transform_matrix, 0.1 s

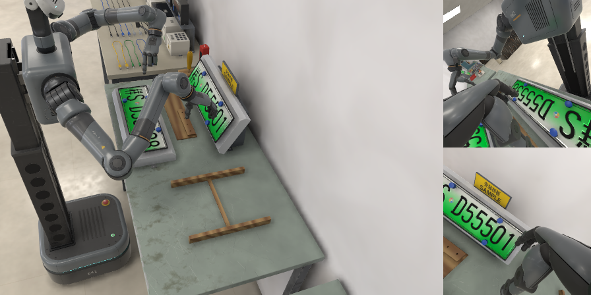R 560 -250 267, 1 9 -100, 100 1 1, 80, tips 17 -2 124, 28 95 125, 6 95 125, -17 95 121. L 456 154 260, -3 -4 -100, 43 90 -5, 69, tips 17 13 122, 29 -101 125, 6 -44 75, -13 -40 67. Base. Camera 129 -1348 1209, 33 65 -69, 92 -37 9
right matrix: -0.015 1.000 0.007 0.560 0.996 0.014 0.091 -0.250 0.091 0.008 -0.996 0.267; gripper: 0.080; thumb: 0.017 -0.002 0.124; index: 0.028 0.095 0.125; middle: 0.006 0.095 0.125; ring: -0.017 0.095 0.121
left matrix: -0.903 0.428 -0.027 0.456 0.429 0.902 -0.041 0.154 0.007 -0.048 -0.999 0.260; gripper: 0.069; thumb: 0.017 0.013 0.122; index: 0.029 -0.101 0.125; middle: 0.006 -0.044 0.075; ring: -0.013 -0.040 0.067
base: 0.000 0.000 0.000

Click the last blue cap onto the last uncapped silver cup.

right matrix: -0.015 1.000 0.007 0.560 0.996 0.014 0.091 -0.250 0.091 0.008 -0.996 0.266; ring: -0.016 0.095 0.121
left matrix: -0.903 0.429 -0.028 0.458 0.429 0.902 -0.036 0.157 0.009 -0.045 -0.999 0.261; index: 0.029 -0.106 0.123
